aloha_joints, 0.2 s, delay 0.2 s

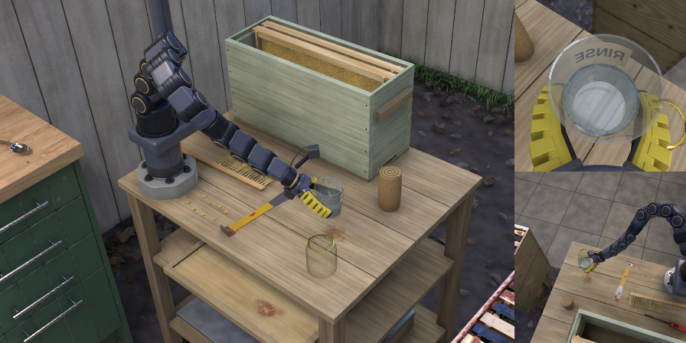R joints -9 16 28 31 140 10 -37, 495 86 133, 71 41 -57, 50 -86 0, 56. Camera 1282 -848 1178, -58 54 -61, 72 69 -8
[-0.151, 0.272, 0.495, 0.534, 2.449, 0.166, -0.637, 0.64]

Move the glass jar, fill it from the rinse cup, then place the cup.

[-0.209, 0.257, 0.469, 0.512, 2.710, 0.119, -0.439, 0.52]
